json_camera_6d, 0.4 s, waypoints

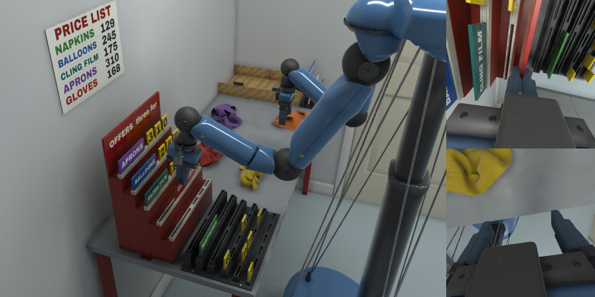R 266 -137 1854, -1 84 54, 34 -50 79, 94. L -129 97 1367, -12 81 57, 93 29 -22, 5. Base. Camera 1097, 1 -84 -54
{"right": {"position": [0.266, -0.137, 1.854], "rotation": [-0.939, -0.195, 0.284, 0.345, -0.504, 0.792], "gripper": 0.094}, "left": {"position": [-0.129, 0.097, 1.367], "rotation": [0.343, -0.508, 0.790, 0.932, 0.291, -0.217], "gripper": 0.005}, "base": [0.000, 0.000, 0.000]}

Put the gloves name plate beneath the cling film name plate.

{"right": {"position": [0.265, -0.137, 1.854], "rotation": [-0.939, -0.195, 0.285, 0.345, -0.504, 0.792], "gripper": 0.094}, "left": {"position": [-0.183, 0.148, 1.366], "rotation": [0.336, -0.505, 0.795, 0.942, 0.203, -0.268], "gripper": 0.000}, "base": [0.000, 0.000, 0.000]}
